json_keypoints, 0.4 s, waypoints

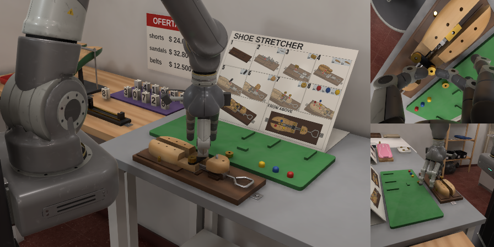R 451 46 56, 0 0 -100, 58 81 0, 13, tips 0 -21 158, 30 94 176, 0 16 161, -30 95 176. Camera -159 -745 547, 53 75 -39, 82 -57 1
{"arm": {"points": [450.6, 46.5, 176.0, 440.9, 32.7, 56.0, 460.3, 59.8, 56.0], "thumb": [0.0, -20.6, 158.0], "index": [30.3, 94.3, 176.1], "middle": [0.0, 16.1, 160.5], "ring": [-30.3, 95.0, 176.4]}}

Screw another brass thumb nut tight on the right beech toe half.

{"arm": {"points": [452.1, 45.1, 174.0, 442.6, 42.3, 54.0, 461.8, 47.9, 54.0], "thumb": [0.0, -15.4, 155.5], "index": [30.3, 94.8, 176.1], "middle": [0.0, 8.5, 156.6], "ring": [-30.3, 95.5, 176.0]}}
